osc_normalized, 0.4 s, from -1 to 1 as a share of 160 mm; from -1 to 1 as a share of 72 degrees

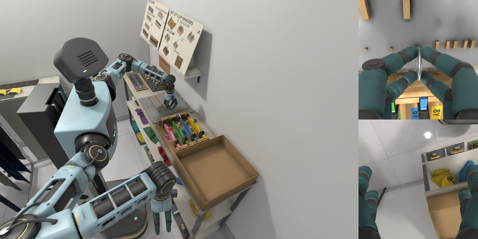R 290 -375 215, 0 0 -100, 0 100 0, 112, tips 19 -66 131, 19 66 131, -19 66 131, -19 -66 131. L 463 383 69, 8 2 -100, 96 27 8, 0, tips 18 9 131, 19 -7 131, -19 -9 131, -19 7 131. Base. Camera 260 -618 874, 20 71 -67, 98 -20 7

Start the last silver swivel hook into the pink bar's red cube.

[0.000, 0.000, 0.000, 0.000, 0.000, 0.000, -1.00, 0.000, 0.000, 0.000, 0.000, 0.000, 0.000, 0.000, 0.000, 0.000, 0.000, 0.000, 0.000, 0.002, -0.007, 0.076, 0.000, 0.002, 0.024, 1.00, -0.001, 0.024, 0.014, 0.000, -0.024, 0.020, 0.000, -0.027, 0.018, 0.000, 0.028, 0.018, 0.000, 0.000, 0.000]
